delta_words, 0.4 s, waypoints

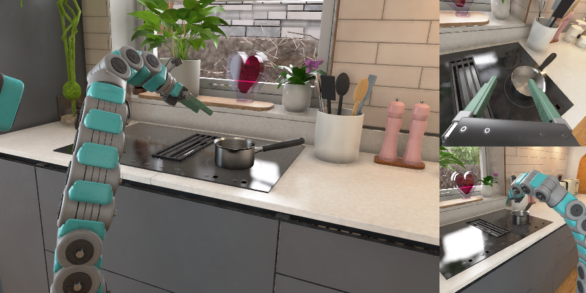R -48 227 1170, 70 56 43, 57 -8 -82, 70. Camera 1291, 1 28 96, 100 -3 0

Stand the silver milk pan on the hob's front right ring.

done
